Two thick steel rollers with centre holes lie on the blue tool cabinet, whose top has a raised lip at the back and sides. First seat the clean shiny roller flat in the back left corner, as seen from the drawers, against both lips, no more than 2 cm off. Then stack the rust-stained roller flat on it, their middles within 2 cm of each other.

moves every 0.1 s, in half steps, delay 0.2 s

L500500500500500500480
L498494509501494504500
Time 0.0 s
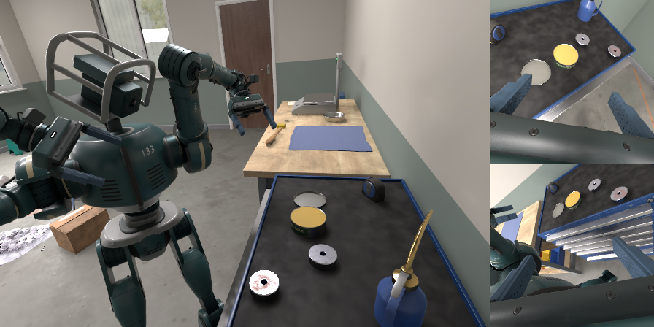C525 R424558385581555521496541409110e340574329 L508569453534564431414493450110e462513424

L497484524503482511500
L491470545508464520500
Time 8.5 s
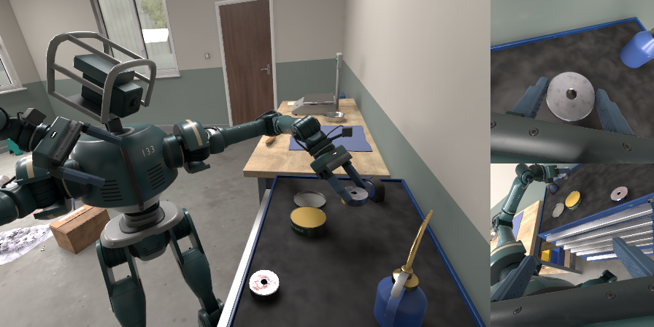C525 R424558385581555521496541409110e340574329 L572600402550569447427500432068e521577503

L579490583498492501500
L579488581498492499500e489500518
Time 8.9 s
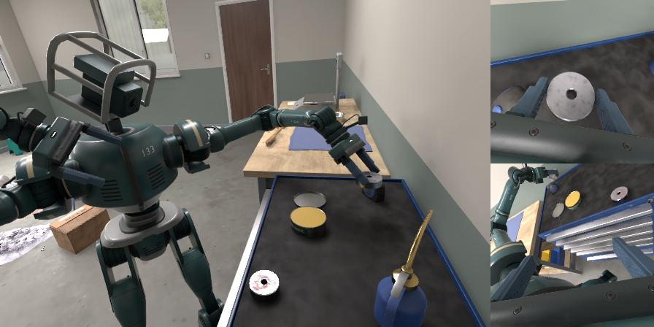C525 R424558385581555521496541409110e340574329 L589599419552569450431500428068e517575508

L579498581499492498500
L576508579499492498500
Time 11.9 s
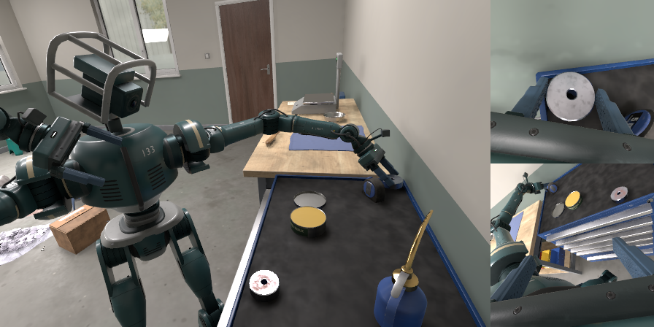C525 R424558385581555521496541409110e340574329 L621624449558569457440501420068e520578504

L500504500
L498506499
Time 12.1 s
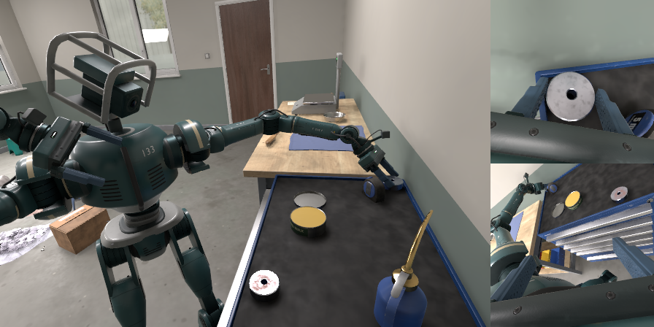C525 R424558385581555521496541409110e340574329 L621625449558569457440501420068e521578503

L498506501
L498510501
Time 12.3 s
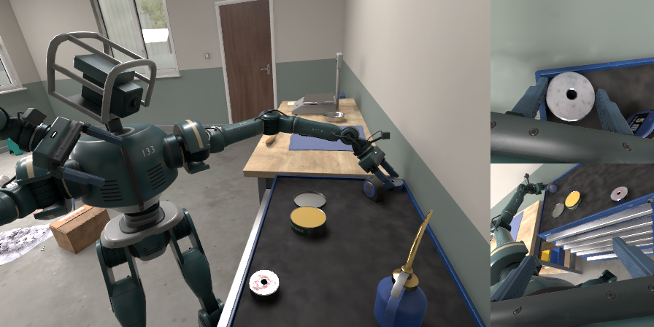C525 R424558385581555521496541409110e340574329 L621626449559568456440500420068e521578503

L498496501
hold
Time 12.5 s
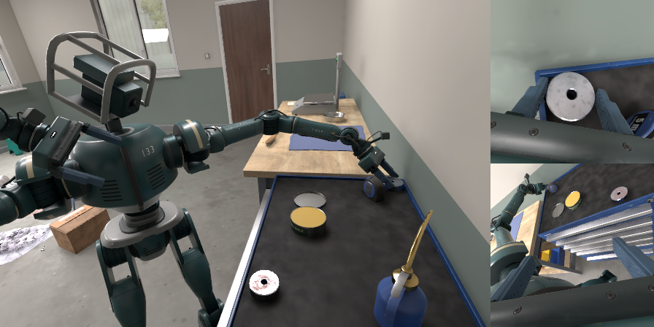C525 R424558385581555521496541409110e340574329 L621626449559568456440500420068e521578503

hold
hold
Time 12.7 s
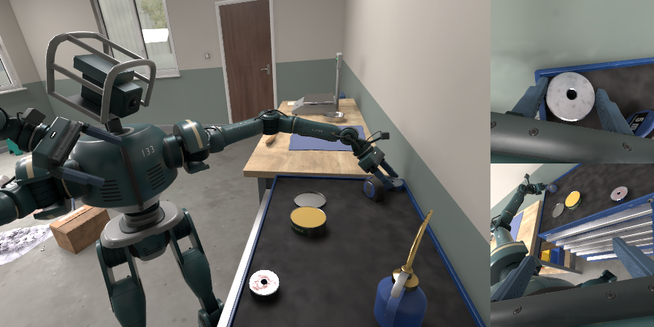C525 R424558385581555521496541409110e340574329 L621626449558568456440500420068e521578503

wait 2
L506498505
L511498507
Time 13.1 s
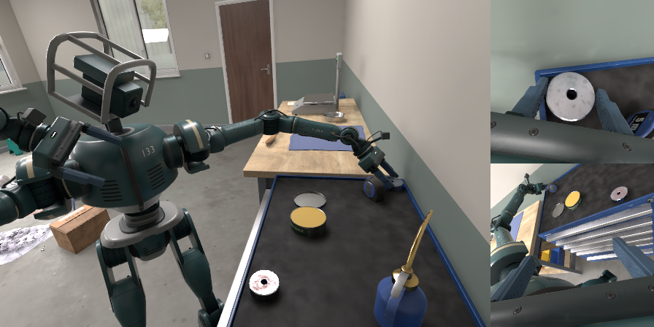C525 R424558385581555521496541409110e340574329 L621626449558568456440500420068e521578503

L511498507
hold
